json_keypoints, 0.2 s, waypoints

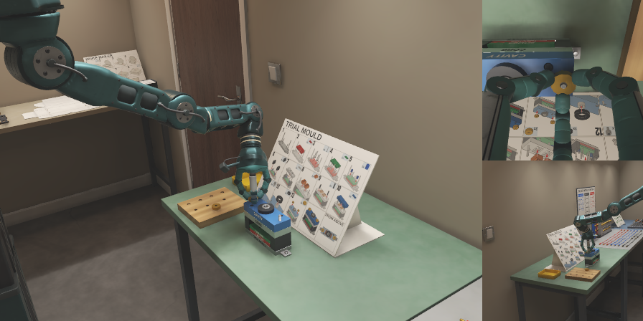R 576 71 117, -1 0 -100, 47 88 0, 22, tips 0 -19 152, 18 10 152, -15 9 151. Base. Camera 17 -977 746, 41 82 -39, 88 -47 -7
{"arm": {"points": [576.2, 70.8, 236.7, 565.8, 52.5, 116.8, 585.4, 89.2, 116.7], "thumb": [0.0, -19.2, 151.8], "index": [18.0, 10.4, 151.7], "middle": [-15.1, 8.7, 150.8]}, "base": [0.0, 0.0, 0.000]}

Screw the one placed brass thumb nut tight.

{"arm": {"points": [575.7, 71.1, 236.3, 568.1, 59.8, 116.3, 581.5, 83.4, 116.3], "thumb": [0.0, 2.3, 140.4], "index": [-7.8, -5.4, 134.9], "middle": [7.8, -4.1, 135.3]}, "base": [-0.1, 0.0, 0.001]}
